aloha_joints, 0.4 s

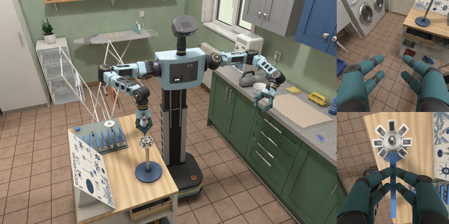R joints -46 103 46 119 92 -80 134, 427 -337 284, 13 -2 -99, -9 -100 1, 0, tips 19 -6 128, 19 7 128, -19 11 131, -19 -10 131. L joints 52 93 -54 97 137 -63 21, 476 368 330, 38 -67 -64, -87 -49 0, 34, tips 18 25 131, 19 -25 131, -19 -25 131, -19 25 131. Torso joints 853. Base. Camera 1506 -495 1155, -79 22 -57, 27 96 -1
[0.899, 1.621, -0.948, 1.693, 2.390, -1.091, 0.371, 0.31, 0.018, 0.025, 0.131, 0.019, -0.025, 0.131, -0.019, -0.025, 0.131, -0.019, 0.025, 0.131, -0.796, 1.792, 0.805, 2.083, 1.606, -1.402, 2.341, 0.00, 0.019, -0.006, 0.128, 0.019, 0.007, 0.128, -0.019, 0.011, 0.131, -0.019, -0.010, 0.131, 0.853, 0.000, 0.000, 0.000]

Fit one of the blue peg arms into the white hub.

[0.899, 1.619, -0.947, 1.691, 2.389, -1.092, 0.372, 0.31, 0.018, 0.025, 0.131, 0.019, -0.025, 0.131, -0.019, -0.024, 0.131, -0.019, 0.025, 0.131, -0.817, 1.919, 0.798, 2.077, 1.631, -1.371, 2.745, 0.00, 0.019, 0.011, 0.119, 0.019, -0.018, 0.113, -0.019, -0.020, 0.111, -0.019, 0.019, 0.112, 0.852, 0.000, 0.000, 0.000]
